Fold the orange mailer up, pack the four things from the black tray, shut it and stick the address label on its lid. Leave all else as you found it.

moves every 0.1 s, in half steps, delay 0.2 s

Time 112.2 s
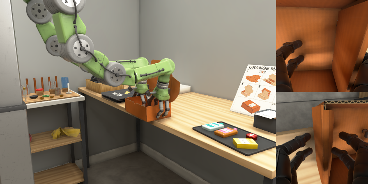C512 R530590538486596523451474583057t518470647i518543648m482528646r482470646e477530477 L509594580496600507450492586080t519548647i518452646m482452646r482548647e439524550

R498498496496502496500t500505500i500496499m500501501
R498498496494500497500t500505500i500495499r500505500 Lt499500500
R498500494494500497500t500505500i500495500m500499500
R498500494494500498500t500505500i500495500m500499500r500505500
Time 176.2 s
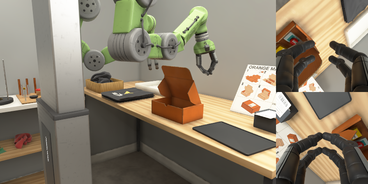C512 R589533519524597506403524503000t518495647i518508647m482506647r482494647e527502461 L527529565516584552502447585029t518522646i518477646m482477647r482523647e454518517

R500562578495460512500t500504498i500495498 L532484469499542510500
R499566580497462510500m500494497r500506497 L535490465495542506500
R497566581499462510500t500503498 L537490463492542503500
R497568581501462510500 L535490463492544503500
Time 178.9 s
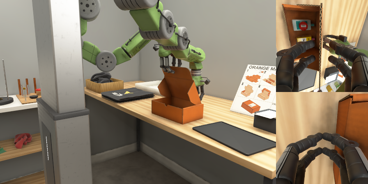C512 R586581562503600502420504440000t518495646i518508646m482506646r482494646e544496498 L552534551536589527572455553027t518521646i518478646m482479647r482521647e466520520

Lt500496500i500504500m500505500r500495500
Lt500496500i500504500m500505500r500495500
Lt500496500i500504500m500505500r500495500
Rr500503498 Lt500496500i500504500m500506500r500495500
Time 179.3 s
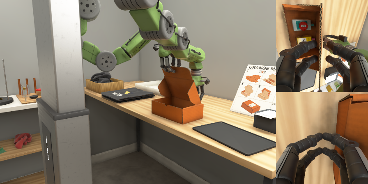C512 R586581562503600503420504440000t518495646i518508646m482506646r482494646e544496497 L552534551536589527572455553016t518516646i518483646m482485647r482515647e466520520

Lt500496500i500504500m500506500r500495500
Lt500496500i500504500m500506500r500495500
Rm500497498 Lt500496500i500504500m500505499r500495500
L498500496t500496500i500505500m500501499r500499499
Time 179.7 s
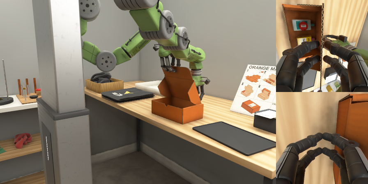C512 R586581562503600503420504440000t518495646i518508646m482506646r482493646e544496497 L552534551536589527572455553007t518511646i518488646m482491647r482510647e466520520

L493506493509500487500t500501500i500505500r500500499e473530492
L487512487522500470500i500502500
R496498494 L483512485529500462500t500493497i500508496m500511496r500489496
L481510486531500459500t500484493i500516491m500521490r500478490
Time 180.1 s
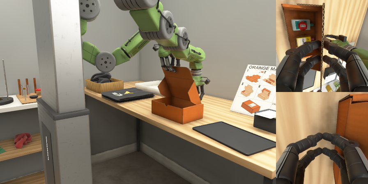C512 R586581562503600503420504440000t518495646i518508646m482506646r482493646e544497497 L551534551540587529570451552001t518508647i518492647m482492647r482509647e464522519

L483512487531500459500t500478489i500524485m500528484r500470483
L485512489533500457500
L485514491533500457500t501481490r500472484
L487516491533500457500i500523487
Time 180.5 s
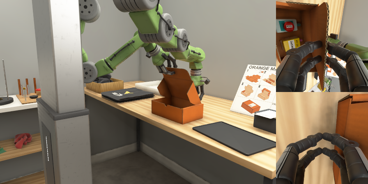C512 R585581562503600503420504440000t518495646i518508646m482506646r482493646e543498497 L549536549562564546551423538000t518507646i518494646m482494646r482507646e442533515

L487518489533500457500r500471483
Ri500496499 L487518489533500457500
L489520489533500457500
L493524489533502457500
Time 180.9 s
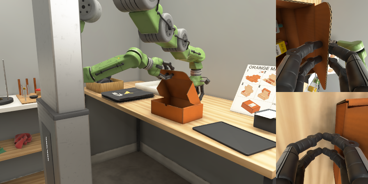C512 R585581562503600503420504440000t518495646i518508646m482506646r482493646e543498497 L546539548576531557525405519000t518508647i518494645m482494646r482508647e423536518

L495526490533502457500
L495528490533502457500
Rt500503499i500497499 L497528492533500457500
L502528496531500457500
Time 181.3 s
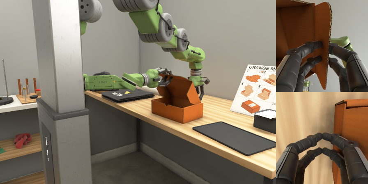C512 R585581562503600502420504440000t518495646i518507646m482506646r482493646e543497497 L544544547580494560495400496000t518508647i518494645m482494646r482508647e418539520

L504528498527502462500
L506530500520502472500i500522488
L510532501513502483500t500480488
L515532507
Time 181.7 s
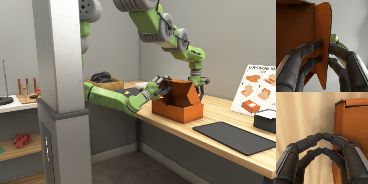C512 R586581562503600503420504440000t518495646i518507646m482506646r482493646e543498497 L544549546573458554467409475000t519508647i518494645m482494646r482508647e428544517

Ri500498499 L517530511496500502500
L519526512493500509500
Rt500503499 L515518509493500509500
Lt500482490m500529482r500473484
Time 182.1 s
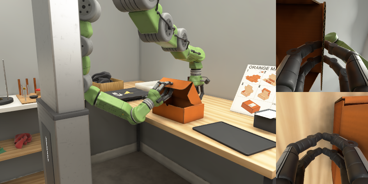C512 R585580562503600503420504440000t518494646i518507646m482506646r482493646e544497497 L546556547570451551460413471000t518507646i518494645m482494646r482507646e437546516

Ri500499499 Lt500482491i500524486r500473485
L502504500
Lt500485492i500521488m500525485r500477487
Lt500493497i500509496m500511495r500490496
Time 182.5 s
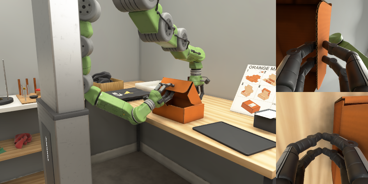C512 R586580562503600503420504440000t518494646i518507646m482506645r482493646e544497497 L548558549571454552463411473000t518506645i518493646m482493647r482506646e438546516

Rt500502498 L500506498496500504500t500500499i500499500m500499500r500500501
L498508498493500511500t500501500i500499500r500501500
L498506498487500515500t500501500i500499500m500499500r500501500
L496504498482498524500t500501500i500498500m500498500r500501499
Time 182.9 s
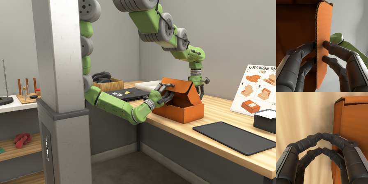C512 R586581562503600503420504440000t518494646i518507646m482506646r482493646e544497497 L548558548572456553464410474001t518508646i518491647m482491648r482508647e437546516

L494504497475498532500t500502499i500495499m500495499r500503499
L492504495469500541500t500509499i500490500m500489499r500509499
L492502495466500547500t500513499i500488500m500488499r500511498
L491500493464500547500t500512499i500491500r500510498
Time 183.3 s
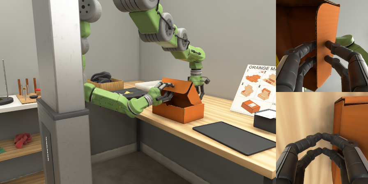C512 R586581562503600502420504440000t518494645i518506645m482506646r482493646e544497497 L547560548578479559483402488010t518514647i518489646m482489647r482515647e429544517

L493498491464500547500t500509500
L493498491464500549500t500506500i500501500m500501500r500504499
R498500496 L493498491464500549500t500494499i500510497m500510497r500490498
R496482494504500496500 L493498493466502547500t500491499r500486498
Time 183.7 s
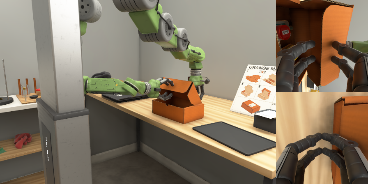C512 R586581562503600502420504440000t518494645i518506645m482506645r482493646e544497497 L545561547578523559518403514034t518528646i518478646m482478647r482529646e421539519

R489456491507500491500i500500499e469554464 L493498493468502545500t500490499i500508497m500509497r500484498
R465444485507500489500i500499499e454564452 L493500493473500538500t500493499i500505498m500505498r500490499e551502488
R440444481507500491500 L496502494480500530500t500501502i500490503m500490503r500503503
R444464479 L494512495488500519500r500506503
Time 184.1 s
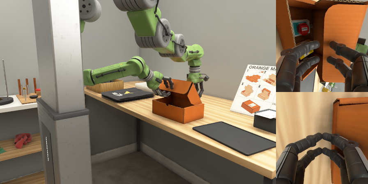C512 R584574561507600506420509440000t518494645i518508645m482506645r482493646e540503493 L544561545565560547548420536016t518520645i518488643m482488644r482517644e426537516

R462484481 L490520495493498511500t500505503
R473500484 L488530495t500504502i500496501m500496501r500504501
R474506482 L487536493t500504502
R474506480 L487536491r500503501
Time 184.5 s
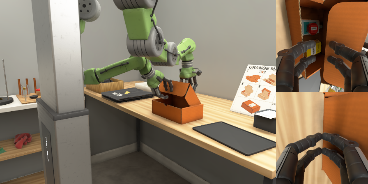C512 R574568557510599508421513441000t518494645i518507645m482505645r482493646e531512485 L542565543557571542557429542026t518521646i518479647m482479647r482520646e431537515

R474502480 L485534491
R474502482 L487530493
R474508482m500499499 L489528493t500502500
R479512484r500504498 L489524493
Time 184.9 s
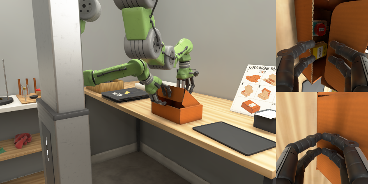C512 R570569554510599508421513441000t518494645i518507645m482505645r482492646e528515481 L539572541557571542557429542029t518523648i518478647m482478647r482522647e427537516

R483512485 L492516495500500500500t500501499
R485512487r500504498 L489504491r500503500
R489512491 L483486485r500504500
R491512491i500501500 L470468476r500505501
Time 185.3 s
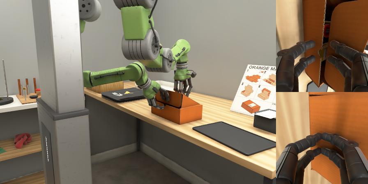C512 R566570551510599508421513441000t518494645i518506645m482504644r482492646e525517478 L536577540557571542557430542029t518523647i518478647m482478647r482520647e424537517

R491512493t500502499m500501500 L458456471t500501500
R493516493 L462448507496500504500t500499500r500501500
R494520495 L477442558493500511500r500498500
R494522495 L487438585491498513500
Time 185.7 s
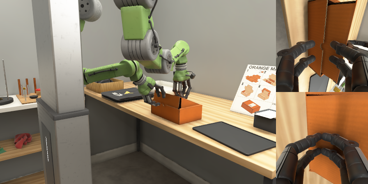C512 R565571550510599508421513441000t518493645i518506644m482504644r482492646e525518477 L529570536557571541557430542030t518524647i518478647m482478647r482524647e419534520

R496522494500500500500 L489438589493498513500t500499500
R498522496 L489438589493500513500
R498520496 L489440587493500513500
R498516496r500503499 L491460559495498508500
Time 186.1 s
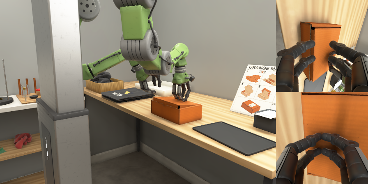C512 R564575550510599508421513441000t518493645i518506644m482505644r482492646e524520476 L526557554550579536563438547028t518522647i518478647m482478647r482522647e424533509

R498512496t500503499i500498500m500497499r500505498 L496482522
Rt500508497i500491497m500490496r500512495 L498496500
Rt500512496i500487495m500485494r500517493
R498512496i500487495m500485494
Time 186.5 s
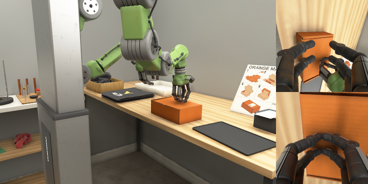C512 R564576550510599508420513441000t518494645i518507644m482506644r482493645e524520476 L525550564546582534566443549028t518522647i518478647m482478647r482522647e436533509

Ri500487495r500517493
R498510496t500511495i500486494m500485493
R503476490500502498500t500506497i500491496m500490496r500512495
R510434481502502496500t500495500i500503500m500503500r500498499
R531418465509506487500t500485500i500512501m500514501r500487500
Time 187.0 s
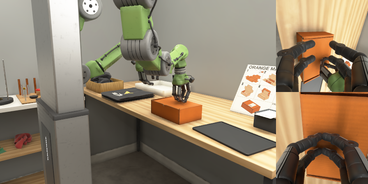C512 R564576550511599508421514441000t518495646i518506645m482505645r482494646e524520476 L525550564546582534566443549028t518522647i518478647m482478647r482522647e436533509

R549438442512510477500t500485501i500514502m500515502r500486501
R560464429514512473500t500490501m500512501
R564480428514512471500
R566488428513512469500m500502500r500498500e479524436 Le502502502
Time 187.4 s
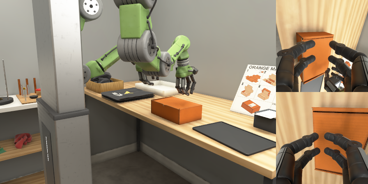C512 R571563543521597513420524445016t518483646i518515646m482515646r482485646e522521469 L525551564546582534566443549028t518522647i518478647m482478647r482522647e436533508

R567490430513512469500
R566496428514512471500
R568502424514512471500
R572506420514512471500
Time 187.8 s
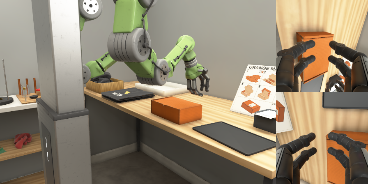C512 R586559527543588520423547456025t518480647i518520647m482520647r482480647e517527454 L525550564546582534566443549028t518522647i518478647m482478647r482522647e436533509

R574514418512512471500
R574522420512512473500
R574528422512510473500
R574534420512510475500
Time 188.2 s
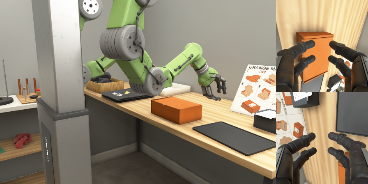C512 R602561511561575523432566468025t518480647i518521647m482520647r482480647e512533442 L525550564546582534566443549028t518522647i518478647m482478647r482522647e436533509

R572534422512510475500
R574534422510510475500
R572534424510510477500
R546524446507508483500
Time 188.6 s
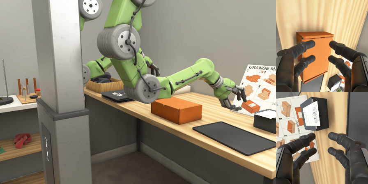C512 R619567494575561525443579479025t518480647i518521647m482520647r482480647e507537436 L525550564546582534566443549028t518522647i518478647m482478647r482522647e436533509

R516508479
R502500496
hold
R498498500500500500500
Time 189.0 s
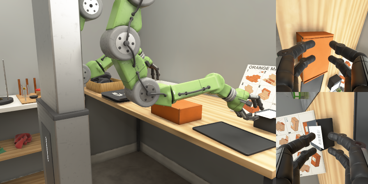C512 R629572482583551523451586486025t518480647i518521647m482520647r482480647e507539435 L525550564546582534566443549028t518522647i518478647m482478647r482522647e436533509

hold
R504506502
R515526511
R526536518
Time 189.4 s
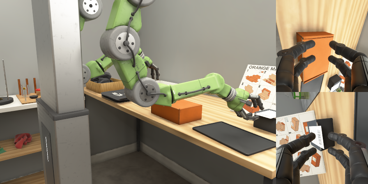C512 R629572483583551523451586486025t518480647i518521647m482520647r482480647e508539435 L525551564546582534566443549028t518522647i518478647m482478647r482522647e436533509

R530532518
R530520518
R527508516
R525500516
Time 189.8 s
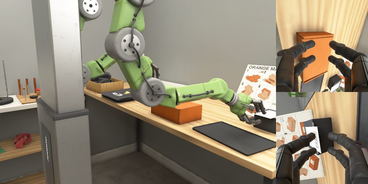C512 R635578486583551523451586486025t518480647i518521647m482520647r482480647e513540438 L525550564546582534566443549028t518522647i518478647m482478647r482522647e436533509

R525496514
R521496512
R511498507
hold
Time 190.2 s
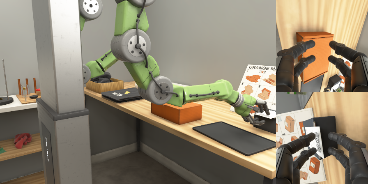C512 R641580489583551523451586486025t518480647i518521647m482520647r482480647e520539442 L525550564546582534566443549028t518522647i518478647m482478647r482522647e436533509

hold
R498498498
hold
Rt500505500i500495500m500495500r500505500 Lt500496500i500505500m500505500r500494500
Lt500495500
Rt500505500i500494500m500495500r500505500 Lt500495500i500505500m500505500r500494500
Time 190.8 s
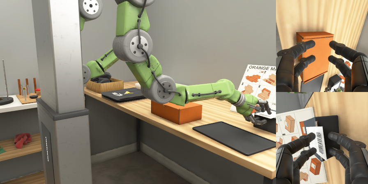C512 R643580490583551523451586486025t518480647i518521647m482520647r482480647e522538442 L525550564546582534566443549028t518522647i518478647m482478647r482522647e436533509

Rt500505500i500494500m500495500r500505500 Lt500495500i500505500m500506500r500494499
Rt500505500i500494500m500495500r500505500 L498498500t500495500i500505500m500505500r500494500
Rt500505500i500494500m500495500r500505500 Lt500495500i500505500m500506500r500494500
Rt500505500i500494500m500495500r500505500 Lt500495500i500506500m500506500r500495500
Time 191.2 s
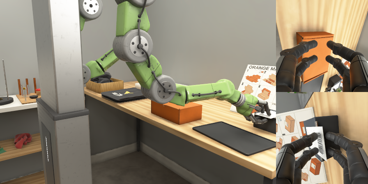C512 R643580490583551523451586486013t518486647i518514647m482515647r482485647e522538442 L525551564546582534566443549016t518516647i518484647m482484647r482515647e436533509

Rt500505500i500494500m500495500r500505500 Lt500495500i500506500m500506500r500494500
Rt500505500i500495500m500495500r500506500 Lt500495500i500506500m500506500r500494500
Rt500502499i500496498m500497499r500503499 Lt500495500i500506500m500505500
Rt500508496i500487493m500489494r500511494 Lt500498499i500504498m500504498r500496498
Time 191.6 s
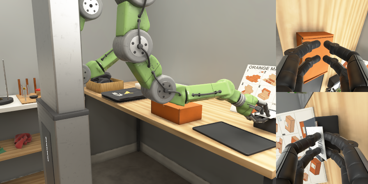C512 R643580490583551523451586486001t518492647i518508647m482509647r482491647e522538442 L525550564546582534566443549003t518509647i518490647m482491647r482509647e436533509

Rt500513492i500479488m500481489r500519489 Lt500493497i500511495m500512495r500488495
Rt500516491i500477487m500479488r500522487 Lt500496498i500507497m500508497r500492497
Ri500479488m500480489r500521489
R498496500r500520489 Lm500507497
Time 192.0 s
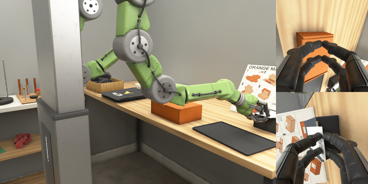C512 R643579490583551523451586486000t518493646i518506646m482506646r482493646e522538442 L525550564546582534566443549000t518506646i518494646m482494647r482506647e436533509

R502484502 Li500506498m500506497r500494497
R508470505
R513462507 Li500505498
R513456509
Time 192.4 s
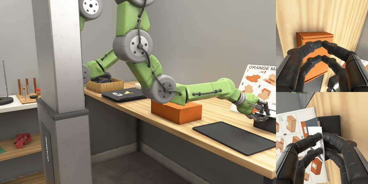C512 R643578491583551523451586486000t518494646i518505645m482506645r482495645e522538443 L525550564546582534566443549000t518506646i518494647m482494647r482506647e436533509

R511454511
R497446516 Lt500497498m500505497
R470444523 Lr500495497
R440448531
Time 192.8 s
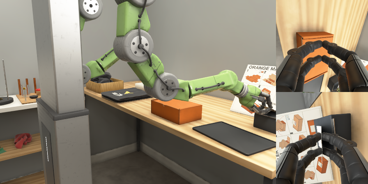C512 R646569493583551523451586486000t518494646i518505645m482505645r482495645e525536444 L525550564546582534566443549000t518506646i518494647m482494647r482506647e436533509

R417460535500498500500 Lt500497499
R401470536500496500500i500481490m500482491 L506502496496498502500i500504498m500505498
R397476539 L531506491487488509500
R399480538500498500500 L555508485481478514500
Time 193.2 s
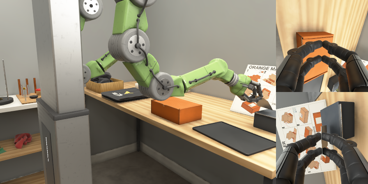C512 R635559499583551524451586486000t518494646i518505645m482505645r482494645e518536443 L525550564546582534566443549000t518507646i518494647m482493646r482506646e436533509

R399484540500496500500 L563510485479474514500
R397490539 L561510483477474514500
R395496539502498500500 L559508483477474514500m500504498r500496498
R393498539502496500500 L559508483477474514500
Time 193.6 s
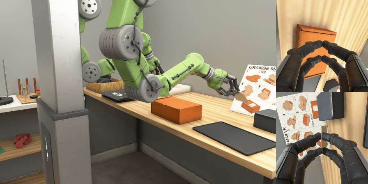C512 R612554508582551525452586484000t518494646i518505645m482505645r482495645e507537438 L534553561534589529562455564000t518507646i518494647m482493646r482506646e450531516

R393500537500496500500 L559510483477476514500
R395502539500496500500 L559510483477476514500t500498498
R395506539 L559510485477474512500
R410504533 L559510485477474512500
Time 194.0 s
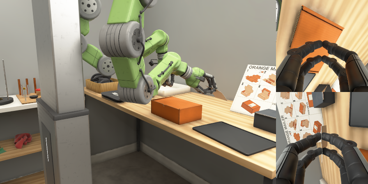C512 R589553516582550527452586484000t518494646i518505645m482505645r482495645e503537432 L548555557519597518552475582000t518507646i518494647m482493646r482506646e469525523

R451502518 L557512485477476514500t500497499
L557512485479476514500
L559510483479474512500
R498500498500498500500 L549508484481478510500
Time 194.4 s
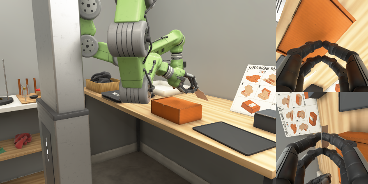C512 R572554523582550528452586483000t518494646i518505645m482505645r482495645e503537432 L560558554505600503536495593000t518507646i518494646m482493646r482506646e486515528

R498498498 L523504492490488505500i500503498
L504502498
hold
Lt500498499
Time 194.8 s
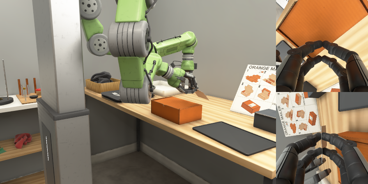C512 R572554523581551529452586483000t518494646i518505645m482505645r482495645e503537431 L570560551497600491522509597000t518507646i518494646m482493646r482506646e499507532

Lm500503498
hold
R500502502 Lr500497498
Rt500516492i500482491
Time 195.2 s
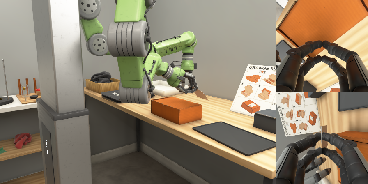C512 R572554523581551529452586483000t518494646i518505645m482505645r482495645e503537431 L570560551498600492522509597000t518507646i518494646m482493646r482506646e499507532

hold
R498498500
hold
hold
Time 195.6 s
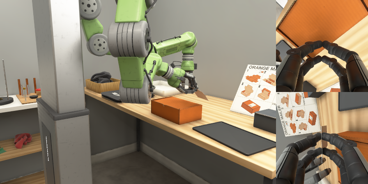C512 R572554523581551529452586483000t518494646i518505645m482505645r482495645e503537432 L570560551498600492522509597000t518507646i518494646m482493645r482506646e499507532

B499506500
B498519500
B497533500
L489498509498500498500 B496543500
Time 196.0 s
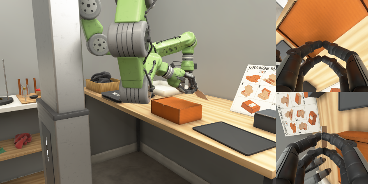C512 R572554524581551529452586483000t518494646i518505646m482505645r482495645e502537432 L570560551498600492522509597000t518507646i518494646m482493645r482506646e498507533

B495546500
L493498507 B496543500
B497532500
B498517500
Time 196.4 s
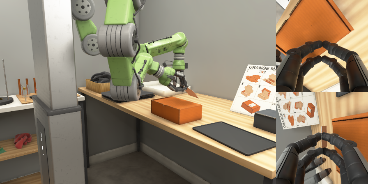C512 R560554537581551529452586483000t518494646i518505646m482505645r482495645e491537446 L558560565498600491522509597000t518507646i518494646m482493645r482506646e487507546

hold
hold
Rt500516491m500483492
hold
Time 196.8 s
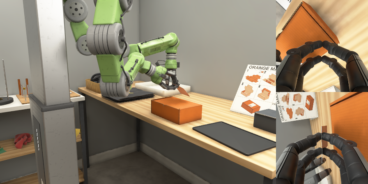C512 R554554545582550528453586483000t518494646i518505646m482505645r482495645e485537452 L552560573498600491522509597000t518507646i518494646m482493645r482506646e482507553

hold
hold
hold
hold
